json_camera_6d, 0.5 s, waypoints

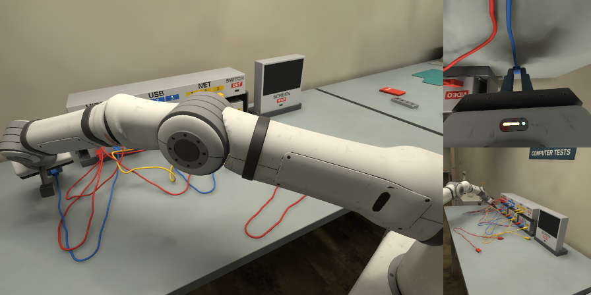R -462 61 664, -37 32 87, -82 34 -47, 15. Camera 412, -5 -85 -53
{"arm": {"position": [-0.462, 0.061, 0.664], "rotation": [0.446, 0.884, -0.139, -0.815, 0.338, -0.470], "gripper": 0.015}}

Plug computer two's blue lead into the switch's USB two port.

{"arm": {"position": [-0.441, -0.050, 0.576], "rotation": [0.442, 0.886, -0.143, -0.820, 0.334, -0.464], "gripper": 0.000}}
